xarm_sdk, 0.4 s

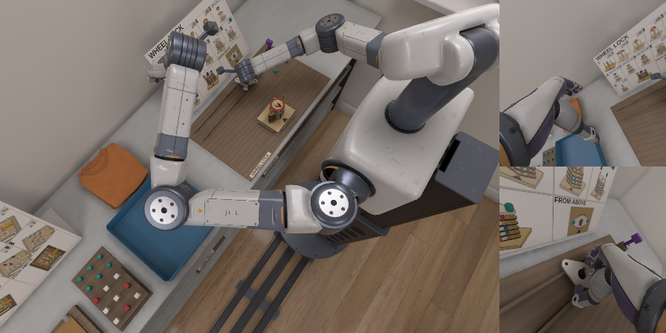R 619 -195 855, 0 0 -100, 51 -86 0, 30, tips 15 16 108, 16 78 110, 6 44 68, -10 41 61, -21 40 55. L 586 145 1243, 0 0 -100, -100 0 0, 96, tips 15 12 123, 21 -106 124, 4 -106 125, -13 -107 122, -28 -104 102. Base. Camera 126 401 1880, 22 -25 -94, -81 -59 -3
right.set_servo_cartesian([619.3, -195.5, 854.8, -179.9, -0.2, 30.8])
right.set_gripper_position(266)
right.move_thumb(15.4, 15.6, 108.4)
right.move_index(15.6, 77.6, 109.9)
right.move_middle(6.3, 43.8, 67.7)
right.move_ring(-9.6, 41.0, 60.5)
right.move_little(-21.4, 40.5, 54.6)
left.set_servo_cartesian([585.9, 144.8, 1242.6, 180.0, 0.0, -89.9])
left.set_gripper_position(850)
left.move_thumb(15.1, 12.0, 123.1)
left.move_index(21.1, -105.7, 124.2)
left.move_middle(4.0, -106.2, 125.3)
left.move_ring(-12.5, -106.9, 121.6)
left.move_little(-28.1, -104.4, 102.2)
base.move(0.0, 0.0, 0.0)

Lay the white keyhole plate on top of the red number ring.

right.set_servo_cartesian([614.9, -194.1, 865.8, -179.8, -0.2, 36.6])
right.set_gripper_position(129)
right.move_thumb(15.4, 20.0, 108.4)
right.move_index(15.4, 74.7, 109.5)
right.move_middle(6.3, 43.7, 66.7)
right.move_ring(-9.6, 42.1, 59.5)
right.move_little(-21.4, 40.5, 53.6)
left.set_servo_cartesian([586.2, 144.6, 1242.5, 180.0, 0.0, -89.9])
base.move(0.0, -0.1, 0.0)
